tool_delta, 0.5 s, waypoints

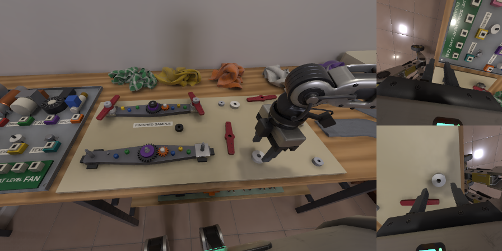R 213 359 221, 0 100 0, 9 0 -100, 56. L -467 255 107, 0 100 0, -7 0 100, 24. Base. Head -10 49. Camera 1269, 0 76 65, 100 0 0

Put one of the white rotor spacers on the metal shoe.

R509501506500501500500 L500500500 B500500500 E500500
